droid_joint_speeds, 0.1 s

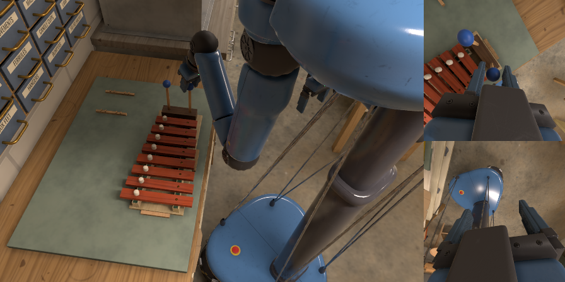R joints 4 -40 142 0 -102 1, 195 -223 127, 0 0 -100, -7 -100 0, 94. L joints -16 0 123 -6 -103 14, 468 124 193, 35 0 -94, -1 -100 0, 36. Torso joints 770. Base. Camera -204 589 930, 46 -40 -79, -61 -79 4

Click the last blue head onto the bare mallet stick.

[0.00, 0.00, 0.00, 0.00, 0.00, 0.00, 0.00, 0.00, 0.00, 0.00, 0.00, 0.00, 0.00, 0.62, 0.000, 0.000, 0.000, 0.00]
